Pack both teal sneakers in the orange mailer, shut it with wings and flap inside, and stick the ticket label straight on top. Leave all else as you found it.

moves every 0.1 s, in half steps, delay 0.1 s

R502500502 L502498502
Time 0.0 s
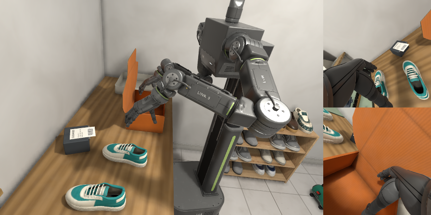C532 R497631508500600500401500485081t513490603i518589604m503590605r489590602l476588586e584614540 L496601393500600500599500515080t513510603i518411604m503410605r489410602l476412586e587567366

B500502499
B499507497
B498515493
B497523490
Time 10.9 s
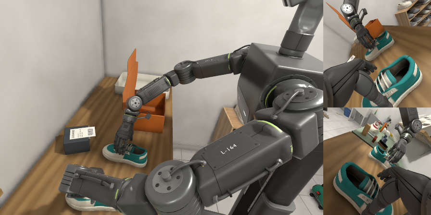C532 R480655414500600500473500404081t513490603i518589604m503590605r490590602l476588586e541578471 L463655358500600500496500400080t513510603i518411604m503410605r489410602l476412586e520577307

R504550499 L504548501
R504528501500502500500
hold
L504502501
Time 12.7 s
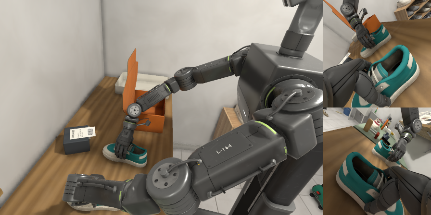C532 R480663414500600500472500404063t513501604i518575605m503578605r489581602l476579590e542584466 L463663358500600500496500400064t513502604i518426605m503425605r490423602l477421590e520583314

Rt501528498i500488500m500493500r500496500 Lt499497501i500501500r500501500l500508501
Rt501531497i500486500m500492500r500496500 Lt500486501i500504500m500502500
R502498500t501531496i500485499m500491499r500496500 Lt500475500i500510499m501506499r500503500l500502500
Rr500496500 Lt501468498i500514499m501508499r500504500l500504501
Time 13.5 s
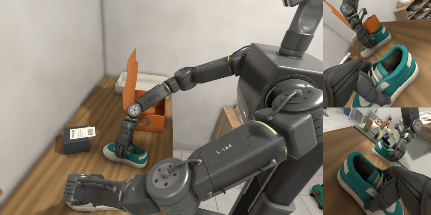C532 R480662414500600500472500404059t515504605i518574605m503577605r489579602l476577591e542583466 L463663358500600500496500400059t514500605i518429605m503426605r489425602l476428591e520583313

R549392492e506426576 L538408494
R561380491498502500500e510416579 L551398492
R561372491498506500500t497530495r501496501 L557394491500498500500
R552370498498512500500 L551392492500496500500
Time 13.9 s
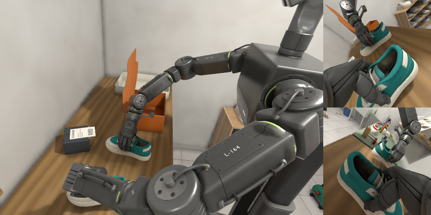C532 R485648413500600500472500404059t515503604i518574605m503577605r489579602l476577591e542572478 L466650357499600500496500400058t514499605i518429605m503427605r489426602l477431592e522574301

R544372511500520500500 L545390493500490500500
R547396543500530498500 L539394490502480500500
R552424575500542498500e563432581 L540402486502470498500i499516498m500509499r501504500
R558456602500548498500t498530496r500497500 L546424481502458498500
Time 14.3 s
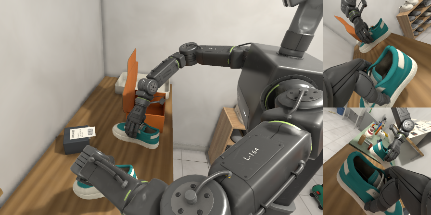C532 R492628415499600500463500407059t514503604i518574605m503576605r490579602l476577591e546558489 L474633355499600500501500400057t513498605i518429605m503427605r489426602l477432592e526564288

R560476616498552500500 L549446476500452498500
R561488624498552500500 L551468474500446500500
R559494624500552500500 L550480472500446500500
R559496624500552500500 L552488472502444500500
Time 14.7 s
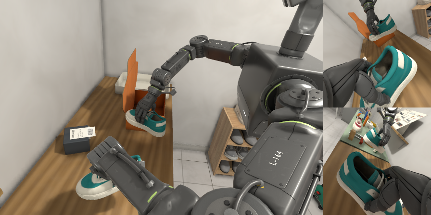C532 R501623432499600500439499421059t513503604i518574605m503576605r489579602l476577591e561552503 L480624352499600499526499403057t513498605i518429605m503427605r490426602l477432592e534558278

R559496624500554500500 L552492472502444500500
R560496626500554500500 L552494472502444500500
R557496619502550500500 L548496472502448500500
R542496587502536500500 L533494481502462500500
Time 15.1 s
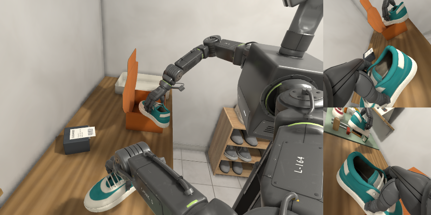C532 R510623452499600499419499442059t513503604i518574605m503576605r489579602l476577591e581552512 L488623347499600499554500416057t513498605i518429605m503427605r490426602l477432592e543555271

R524498549 L519496489
hold
hold
hold
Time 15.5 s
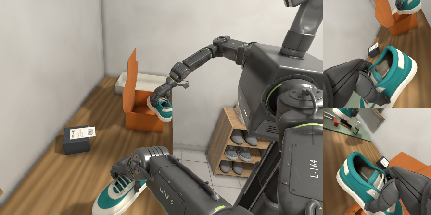C532 R515622463499600500411499455059t513503604i518574605m503576605r489579602l476577591e592551515 L492622345499600500567500426057t513498605i518429605m503427605r490426602l477432592e547554268

R504496499 L504498499
hold
Rm501492500l502498501 B499495501
B497488502
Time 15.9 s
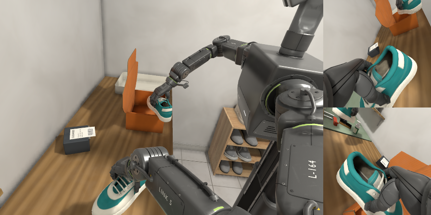C532 R515622463499600500411500455059t513503604i518574605m503576605r489579602l476577591e592551515 L492622345500600500567500426057t513498605i518429605m503427605r490426602l477432592e547554268

B495479504
Rm500492499l501500500 B493471506
B492463508
B490456509
